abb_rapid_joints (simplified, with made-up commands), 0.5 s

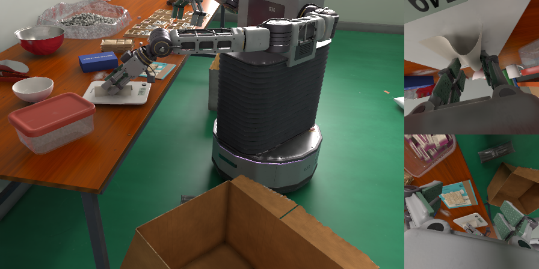R joints 128 35 -97 108 -73 90 -108, 505 -61 917, 30 0 -95, 0 100 0, 112. L joints 96 13 -97 44 108 -41 -12, 889 20 789, 59 -48 -65, 62 78 -1, 41. Torso joints 27. Camera 1419 1137 1359, -54 -64 -54, -77 64 1
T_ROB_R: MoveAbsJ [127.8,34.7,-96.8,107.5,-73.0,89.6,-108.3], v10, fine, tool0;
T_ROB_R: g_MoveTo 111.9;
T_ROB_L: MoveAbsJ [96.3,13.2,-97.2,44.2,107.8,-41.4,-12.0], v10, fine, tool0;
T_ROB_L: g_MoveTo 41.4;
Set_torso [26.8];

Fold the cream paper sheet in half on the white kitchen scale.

T_ROB_R: MoveAbsJ [127.9,34.8,-96.8,107.6,-72.9,89.6,-108.3], v10, fine, tool0;
T_ROB_L: MoveAbsJ [97.2,13.3,-96.6,44.1,107.5,-42.6,-11.9], v30, fine, tool0;
T_ROB_L: g_MoveTo 22.4;
